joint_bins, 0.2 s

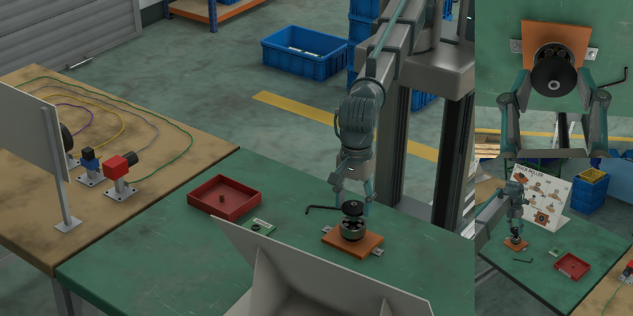R joints -21 94 178 181 0 -95 -167, 811 295 103, 0 0 -100, 14 -99 0, 53. Torso joints 627. Base. Camera 1977 998 1077, -63 -56 -53, -64 76 -4

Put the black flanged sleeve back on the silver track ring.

128 128 128 128 128 128 128 113 128 128 128 128
